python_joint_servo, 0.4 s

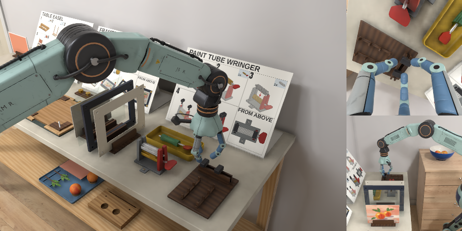R joints 8 55 56 1 62 -23, 637 -97 81, -1 0 -100, 97 24 -1, 35, tips 0 -25 147, 22 12 147, -22 13 146. Torso joints 281. Base. Camera 63 -639 697, 55 66 -52, 77 -64 0
arm.servo_j([0.147, 0.960, 0.985, 0.021, 1.074, -0.403])
arm.gripper.move(0.035)
arm.move_thumb(0.000, -0.025, 0.147)
arm.move_index(0.022, 0.012, 0.147)
arm.move_middle(-0.022, 0.013, 0.146)
torso.move(0.281)
base.move(0.000, 0.000, 0.000)

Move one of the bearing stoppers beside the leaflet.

arm.servo_j([0.147, 0.964, 0.988, 0.019, 1.063, -0.402])
arm.gripper.move(0.036)
arm.move_thumb(0.000, -0.026, 0.147)
arm.move_index(0.022, 0.013, 0.147)
arm.move_middle(-0.023, 0.013, 0.147)
